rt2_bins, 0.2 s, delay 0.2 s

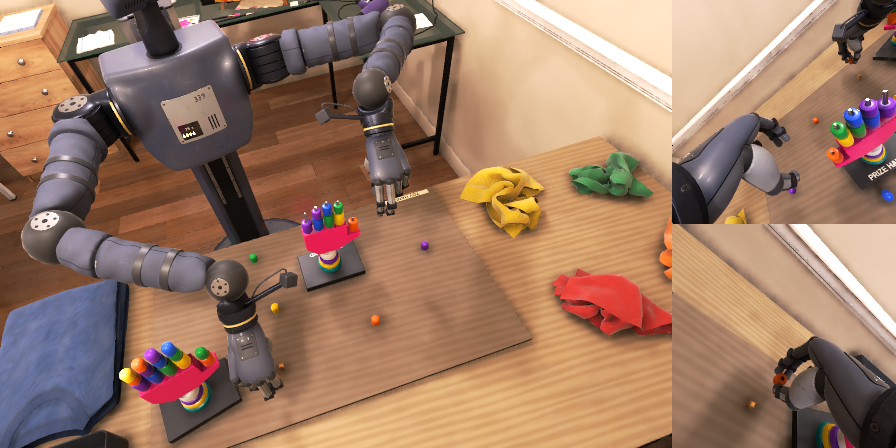R 703 -91 82, 5 -1 -100, 98 -21 5, 11, tips 15 33 124, 24 60 125, 6 59 125, -10 40 60, -21 39 55. L 538 259 222, 5 -4 -100, -96 28 -6, 46, tips 15 -16 124, 24 -78 125, 6 -78 125, -10 -40 66, -22 -39 59. Base. Camera 995 -27 811, -59 23 -77, 48 87 -10

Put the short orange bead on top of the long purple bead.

0 112 146 157 128 128 128 255 128 128 128 128 128 128 128 128 128 128 128 128 128 128 128 135 150 101 128 128 128 132 128 128 128 128 128 128 128 128 128 128 128 128 128 128 128 128 128 128
